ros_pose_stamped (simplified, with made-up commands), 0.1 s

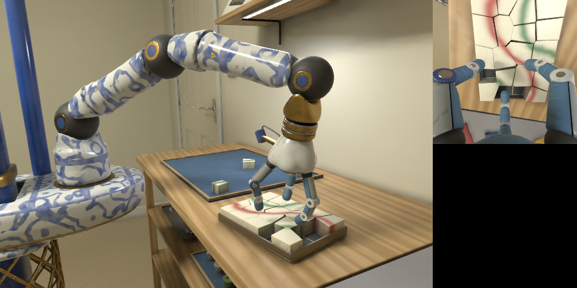R 410 -445 68, -5 25 -97, 94 -31 -13, 73, tips 0 -45 146, 39 22 147, -38 22 146. Base. Camera 64 -911 310, 40 89 -19, 91 -42 -4
pose: {position: {x: 0.4103, y: -0.4454, z: 0.0679}, orientation: {x: -0.808, y: -0.575, z: -0.052, w: 0.115}}
gripper: {position: 0.0735}
thumb: {thumb_x: 0.0000, thumb_y: -0.0450, thumb_z: 0.1462}
index: {index_x: 0.0388, index_y: 0.0224, index_z: 0.1466}
middle: {middle_x: -0.0383, middle_y: 0.0225, middle_z: 0.1463}
base: {forward: 0.0000, left: 0.0000, turn_left: 0.000}

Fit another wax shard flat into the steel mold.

pose: {position: {x: 0.4110, y: -0.4467, z: 0.0546}, orientation: {x: -0.808, y: -0.575, z: -0.056, w: 0.117}}
gripper: {position: 0.0738}
thumb: {thumb_x: 0.0000, thumb_y: -0.0453, thumb_z: 0.1462}
index: {index_x: 0.0391, index_y: 0.0221, index_z: 0.1466}
middle: {middle_x: -0.0386, middle_y: 0.0228, middle_z: 0.1463}
base: {forward: 0.0000, left: 0.0002, turn_left: 0.000}
